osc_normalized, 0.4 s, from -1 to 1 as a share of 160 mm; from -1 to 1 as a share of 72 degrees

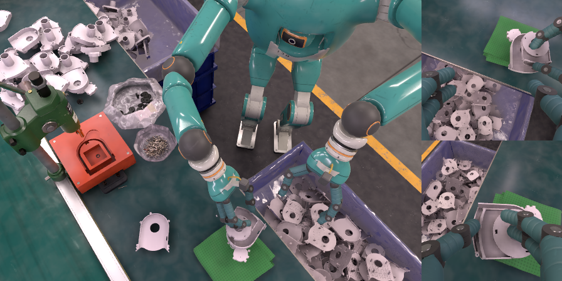R 746 -121 109, 37 60 -71, 90 -41 13, 28, tips 0 -23 146, 12 18 146, -12 26 148. L 723 0 182, 51 -27 -81, -45 -89 1, 87, tips 0 53 146, 12 -51 147, -12 -52 147. Camera 1014 -185 958, -48 -6 -88, -14 99 2

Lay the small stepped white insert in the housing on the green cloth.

[0.016, 0.056, -0.129, 0.003, -0.011, -0.005, 0.79, 0.000, 0.000, 0.000, 0.000, 0.000, 0.000, 0.000, 0.000, 0.000, 0.000, 0.001, 0.000, 0.000, 0.000, 0.000, -0.39, 0.000, 0.000, 0.000, 0.000, 0.000, 0.000, 0.000, 0.000, 0.000]
